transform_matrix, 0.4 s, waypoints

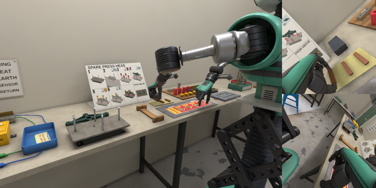R 309 11 67, 1 0 -100, 0 100 0, 40, tips 15 9 125, 15 84 126, 6 43 74, -10 41 66, -22 39 60. L 570 179 46, 1 0 -100, -100 10 -1, 29, tips 15 -16 124, 15 -76 125, 6 -44 64, -10 -41 57, -21 -41 52. Base. Camera -264 884 424, 78 -54 -31, -56 -83 3
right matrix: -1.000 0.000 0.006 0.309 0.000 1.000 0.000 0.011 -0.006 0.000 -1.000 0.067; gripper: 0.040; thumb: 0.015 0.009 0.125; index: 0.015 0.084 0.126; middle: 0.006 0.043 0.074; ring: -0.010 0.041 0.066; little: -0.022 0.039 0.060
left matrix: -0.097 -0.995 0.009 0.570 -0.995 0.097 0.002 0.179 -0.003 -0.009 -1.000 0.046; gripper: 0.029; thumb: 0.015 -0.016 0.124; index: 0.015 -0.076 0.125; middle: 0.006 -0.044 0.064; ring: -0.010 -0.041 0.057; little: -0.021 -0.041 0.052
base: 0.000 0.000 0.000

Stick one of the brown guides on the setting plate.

right matrix: -1.000 0.000 0.007 0.308 0.000 1.000 0.000 0.011 -0.007 0.000 -1.000 0.067; middle: 0.006 0.043 0.073; ring: -0.010 0.041 0.065; little: -0.021 0.039 0.059
left matrix: -0.367 -0.930 0.003 0.558 -0.930 0.367 0.000 0.173 -0.001 -0.003 -1.000 0.102; gripper: 0.014; thumb: 0.016 -0.029 0.122; index: 0.016 -0.063 0.123; middle: 0.006 -0.044 0.063; ring: -0.010 -0.042 0.057; little: -0.021 -0.041 0.051
